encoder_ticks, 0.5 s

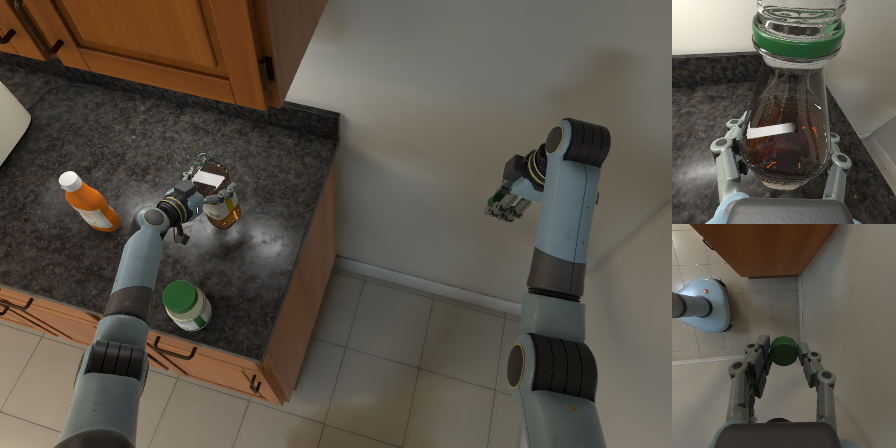R joints 60 -6 53 9 -106 -81, 657 -131 1237, 10 22 -97, 99 -3 10, 35. L joints 25 28 48 84 -32 -68, 662 473 1051, 87 -18 -45, -20 -98 0, 74. Torso joints 705. Camera 122 28 2039, 45 13 -88, 28 -96 0
2732,1978,2648,2156,845,1130,35,2338,2369,2599,2999,1681,1275,74,705

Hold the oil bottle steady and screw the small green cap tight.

2732,1978,2650,2156,844,1130,24,2334,2371,2608,2989,1681,1286,67,705
